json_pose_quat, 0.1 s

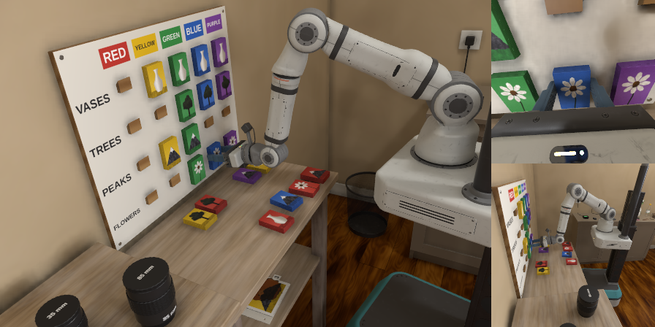R 687 263 858, 97 18 -17, 19 -98 0, 55. Camera -200 1028 1436, 62 -63 -47, -74 -66 -9
{"arm": {"position": [0.687, 0.263, 0.858], "rotation": [0.061, -0.763, -0.072, -0.640], "gripper": 0.055}}

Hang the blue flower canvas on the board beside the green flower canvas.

{"arm": {"position": [0.687, 0.263, 0.857], "gripper": 0.072}}
